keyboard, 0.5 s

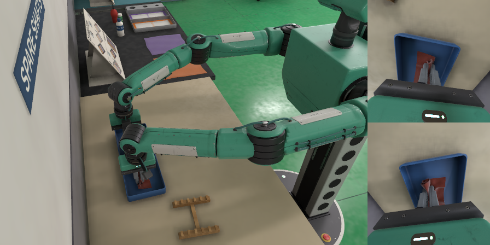R -214 823 869, 3 100 -7, 95 0 30, 5. L -150 823 673, -3 99 10, -95 0 -30, 7. Base. Camera 847, 0 65 76, 100 0 0

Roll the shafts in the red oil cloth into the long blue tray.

R> r1 x2 L> x3
